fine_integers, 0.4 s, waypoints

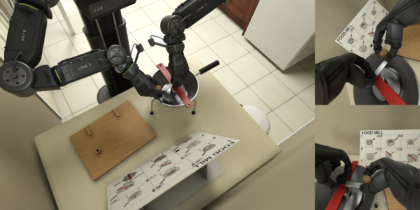R 460 -7 183, 16 65 -75, 97 -24 0, 29, tips 12 19 105, 20 60 106, 5 60 105, -9 34 55, -18 33 50. L 459 62 183, 0 0 -100, -95 30 0, 25, tips 12 -20 105, 20 -57 105, 5 -58 106, -8 -34 55, -18 -33 50. Base. Camera 827 -235 857, -41 24 -88, 53 85 -1
45980,-696,18289,-20329,-15950,-7725,2860,1210,1870,10461,2016,6010,10569,495,5969,10539,-870,3381,5503,-1828,3268,5002,45870,6159,18315,-18573,25328,-86,2455,1231,-2026,10496,1969,-5730,10535,544,-5750,10552,-836,-3388,5504,-1834,-3270,4992,0,0,0

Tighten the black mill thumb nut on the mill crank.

45988,-700,18287,-20332,-15953,-7721,2869,1218,1927,10528,2014,6015,10568,493,5974,10536,-875,3377,5508,-1804,3266,5005,45898,6208,18266,-17302,26233,-84,736,1338,-3431,10110,1882,-5203,10453,546,-5209,10372,-836,-3389,5308,-1734,-3271,4792,1,1,4
